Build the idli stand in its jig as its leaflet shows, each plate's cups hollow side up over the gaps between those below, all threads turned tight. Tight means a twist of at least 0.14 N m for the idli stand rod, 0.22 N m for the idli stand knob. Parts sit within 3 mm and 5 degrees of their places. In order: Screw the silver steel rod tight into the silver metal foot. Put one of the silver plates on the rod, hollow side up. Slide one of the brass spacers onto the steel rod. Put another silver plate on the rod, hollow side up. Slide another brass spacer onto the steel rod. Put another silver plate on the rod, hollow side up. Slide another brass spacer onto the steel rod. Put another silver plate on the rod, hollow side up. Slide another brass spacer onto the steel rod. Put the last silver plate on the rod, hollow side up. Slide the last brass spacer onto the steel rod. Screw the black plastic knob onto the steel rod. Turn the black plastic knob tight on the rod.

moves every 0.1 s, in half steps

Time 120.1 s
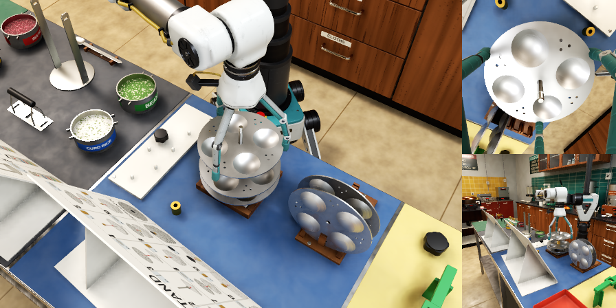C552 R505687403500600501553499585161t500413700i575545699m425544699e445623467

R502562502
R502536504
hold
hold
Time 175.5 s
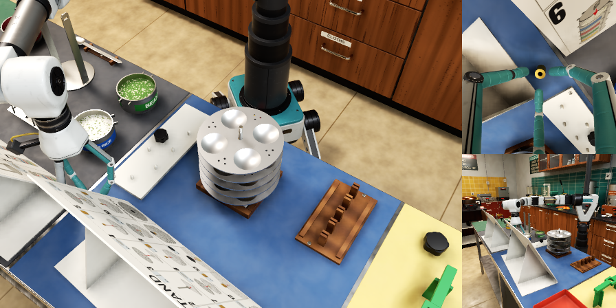C552 R429707386508599491522507597037t500475700i521512699m479512700e421635483

R504544504t500508498i491495498m509495498
R504542502t500501500i499500500m501500500
R504526500t500503499i496498499m504498499
Rt500497501i503502501m497502501
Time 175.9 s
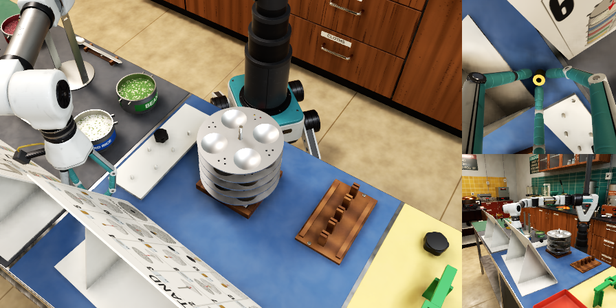C552 R430714386508599491522507597026t500480699i517510698m484510699e421637482

Rt500498501i502501501
R502498504t500500501i500500501m500500501
Rt500504500i497498500m503498500
Rt500505500m504498500
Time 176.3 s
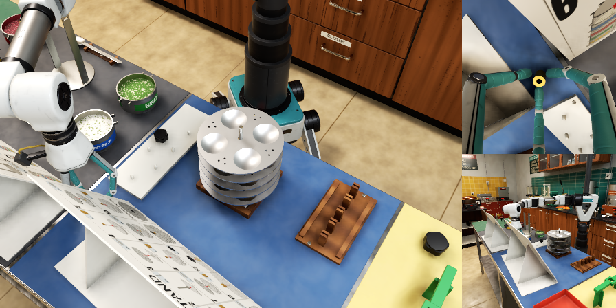C552 R430715385508599491522507597027t500480699i517510699m483510699e421638482

Rt500505500i497498500m504498500
Rt500505500i497498500m504498500
Ri497498500m503498500
Ri498499499m502498499
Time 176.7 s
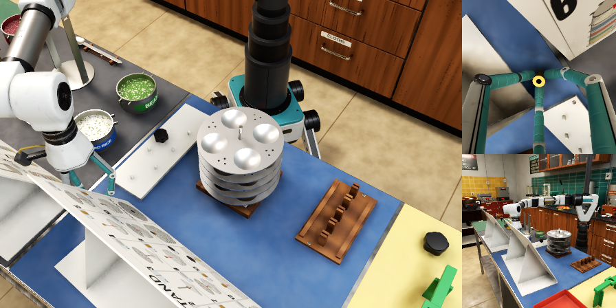C552 R430715386508599491522507597017t500486700i514508699m487508700e421638482

Rt500505498i493496498m507495497
Rt500508497i490494496m510494496
hold
hold
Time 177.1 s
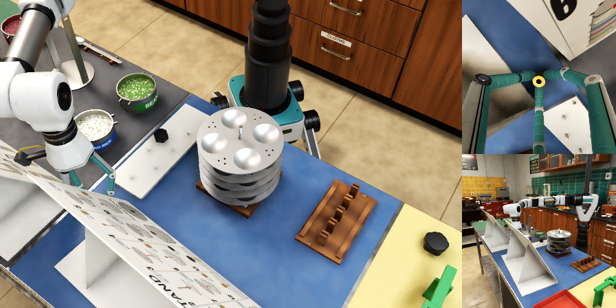C552 R430715386508599491522507597015t500487699i513508699m488507699e421638482

R502472504500502500500e506490496
R502446504500506500500e506476496
R502410504498510500500
R504388504500512500500
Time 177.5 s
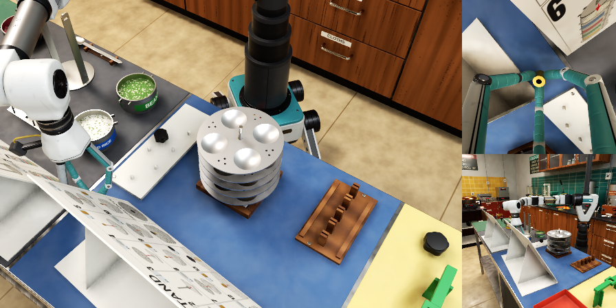C552 R430706386508599491525507596015t500487699i513508699m488507699e421634483

R512374507500514500500
R526370509500516500500
R549376514500516500500
R573388522500516500500
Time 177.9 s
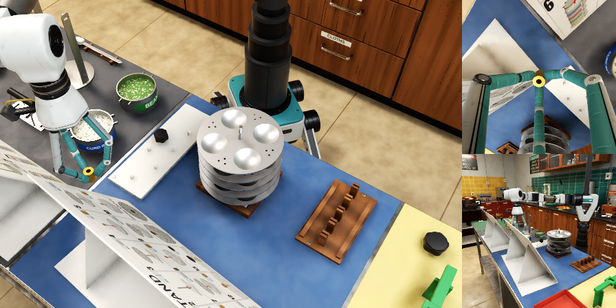C552 R434686386507599490534507594015t500487699i513508699m488507699e421627483

R597408527502516500500
R613426529502514500500
R621442532502514500500
R627450532500512500500
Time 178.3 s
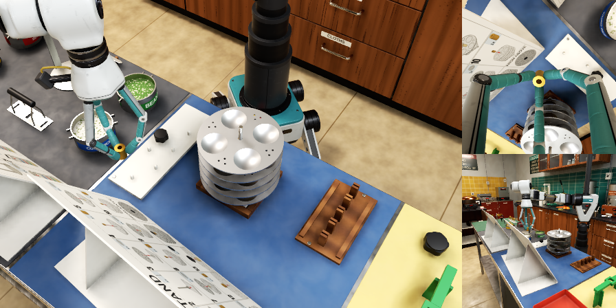C552 R449675390506599490541507591015t500487699i513508699m488507699e423622483

R629454534500512500500
R631456534500512500500e529476481
R631456534500512500500
R631456534500512500500
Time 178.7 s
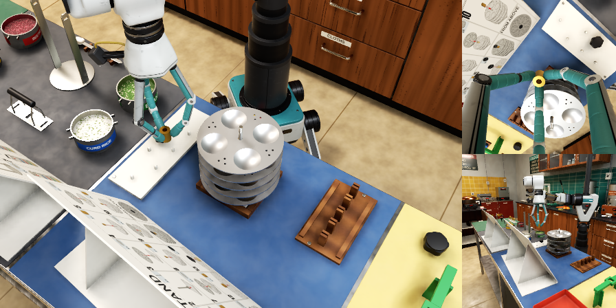C552 R470668395505599489547508588015t500487699i513508699m488507699e427618480

R629456534500512498500
R629456532500512498500
R625458532502510498500
R617462530502510500500
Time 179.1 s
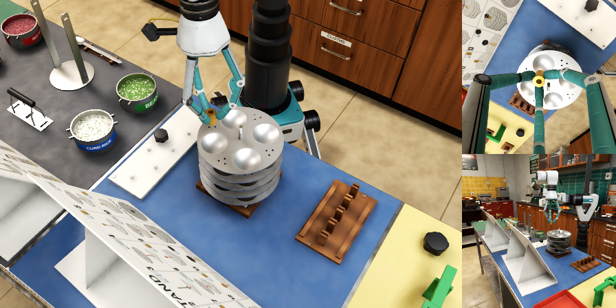C552 R491662400505599488553507584015t500487699i513508699m488507699e435614475

R595468527502508500500
R571476519500506498500
R541484514
R520490509
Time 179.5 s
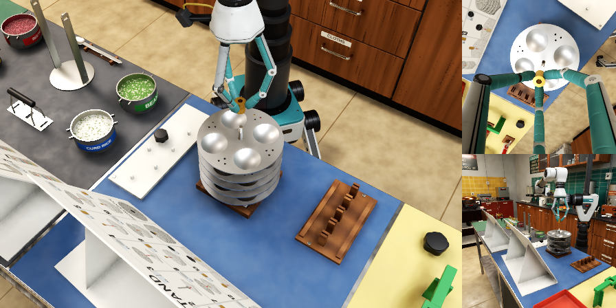C552 R505657403505599489556507582015t500487699i513508699m488507699e441611472

hold
hold
hold
R502516502e496502502
R500536500e492510502
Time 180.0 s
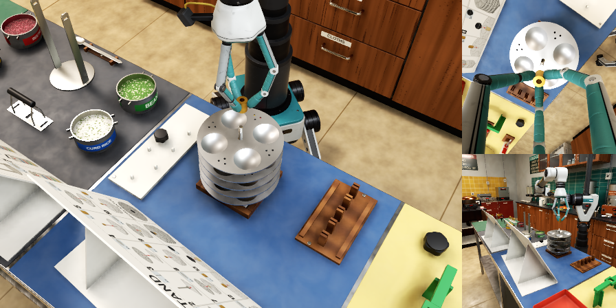C552 R505657403505599489556506582015t500487699i513508699m488507699e441611472

R500550500e490518500
R500552502e488524499
R502542504e488526499
R500534504e494518498
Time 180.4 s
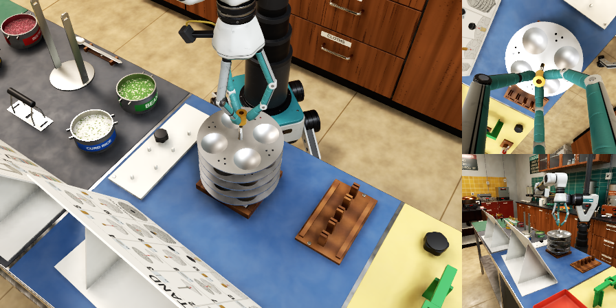C552 R505665403505599489556506582015t500487699i513508699m488507699e440614472

R502524502e496514498
R502520502e498510498
R502512504e498510498
hold
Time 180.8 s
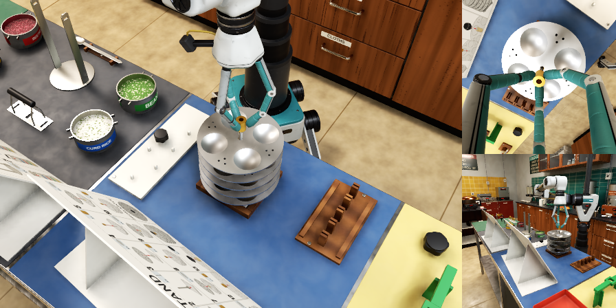C552 R505670403505599489556506582015t500487699i513508699m488507699e439615472

hold
hold
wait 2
R500498504
R500500504
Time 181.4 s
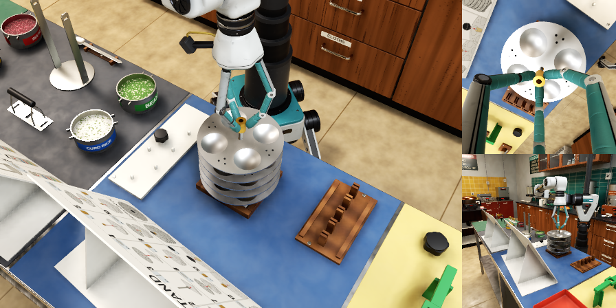C552 R505671403505599489556506582015t500487699i513508699m488507699e439616472

R502504504
R502512502
R502518502500500502500
R502514502
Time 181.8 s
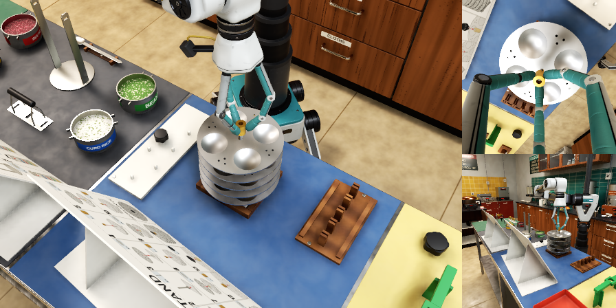C552 R505673403505599489556507582015t500487699i513508699m488507699e439616472

R502508504
Ri492494497
hold
hold
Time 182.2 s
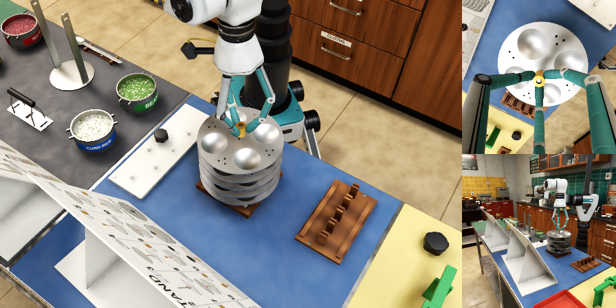C552 R505674403504599489556507582015t500487699i513507699m488507699e439617472

R500506502
R502514502
R502520502
R502520502
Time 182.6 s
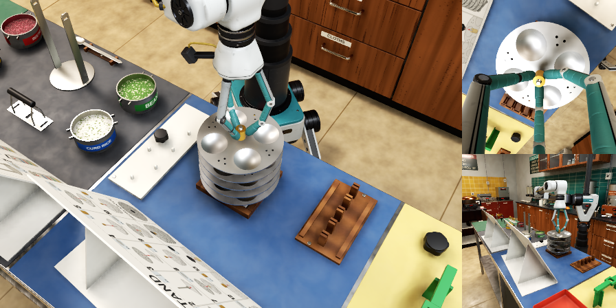C552 R505677403504599489556507582015t500487699i513507699m488507699e438618472

hold
R500506504
R500500504
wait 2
Rt500503499i496497499m504497499
Rt500499500i500500501m500500501
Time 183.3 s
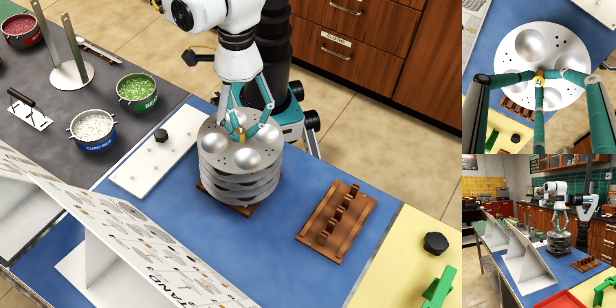C552 R505678403504599489556507582016t500486699i513507699m488507699e438619472

Ri501501500m499501500
Rt500499500i501501500m499501500
Rt500498500i502501499m498501499
Rt500497500i503501500
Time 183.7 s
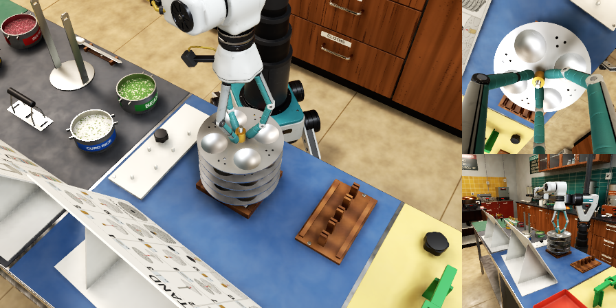C552 R505678403504599489556507582021t500484699i515509699m486509699e438619472

Rt500492500i507504500m493503500
Rt500493500
hold
hold
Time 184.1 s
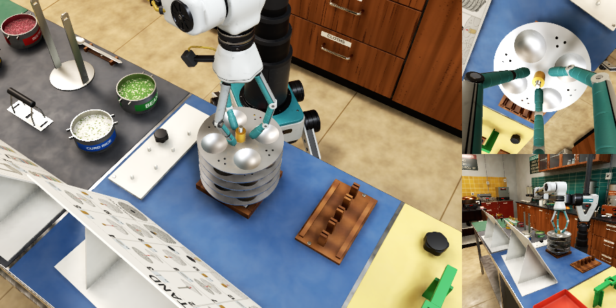C552 R505678403504599489556507582035t500476699i521512699m479512699e438619472

R502486502500496500500t500494500i504502500m495503500
R502464502500488500500
R498446506500476502500
R487440511500466502500
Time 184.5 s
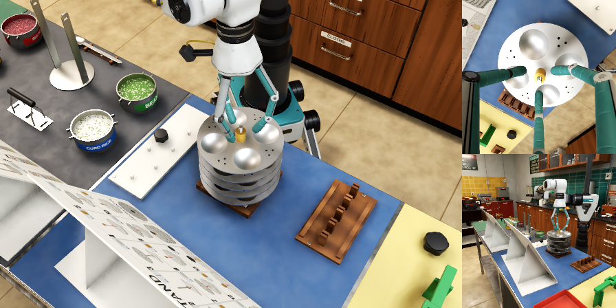C552 R505673403505599489549507587045t500471699i525514699m475514699e438617472

R471456523502458504500
R454484532502456504500
R442506537502454504500
R438520541502452504500
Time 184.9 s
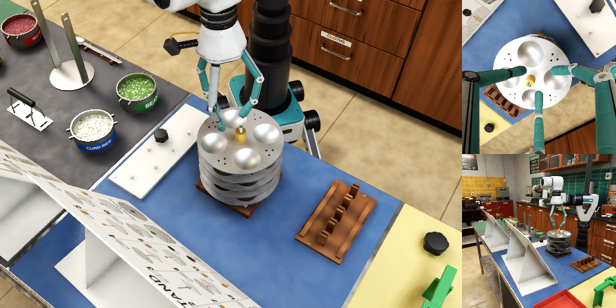C552 R497671408505599491526507596046t500470699i525514699m475514699e433617475

R436524543502452504500
R436526545502452504500
R436526545502452504500
R436526545504452504500
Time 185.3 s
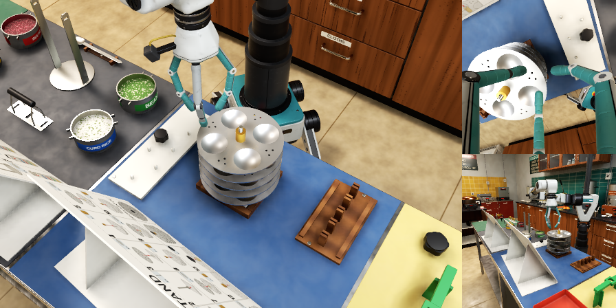C552 R488675414505600493502507600046t500470699i525514699m475514699e424621482

R436526543504454504500
R436526543502454504500
R436528543502454504500
R436528543502452506500
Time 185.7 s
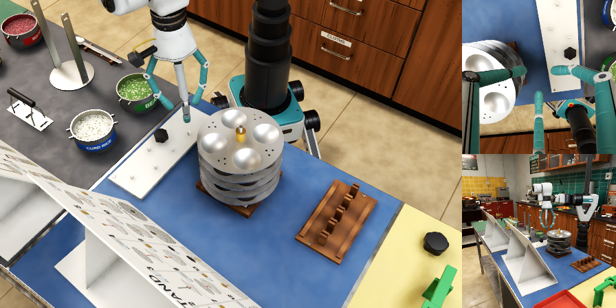C552 R475680422504600496472505596046t500470699i525514699m475514699e416625489

R438530543502452506500
R440534541504452504500
R444540539504452504500
R450548536504454504500
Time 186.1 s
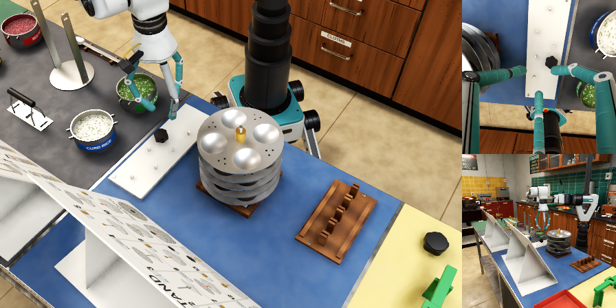C552 R465687428502600498447503585046t500470699i525514699m475514699e409629497

R461562528502454504500
R473578519502456504500e481518525
R485582511502460504500e489516516
R494572506502468502500e494510508
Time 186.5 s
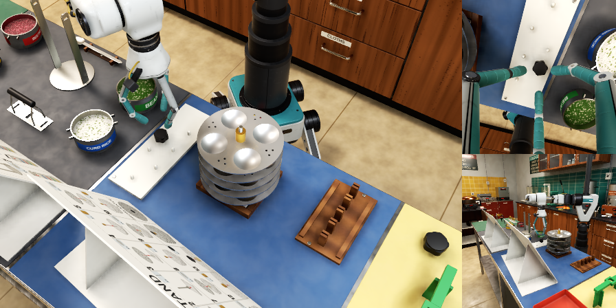C552 R460699431500600500428500569046t500470699i525514699m475514699e406632501

R500552504500478502500
hold
R502510504
hold
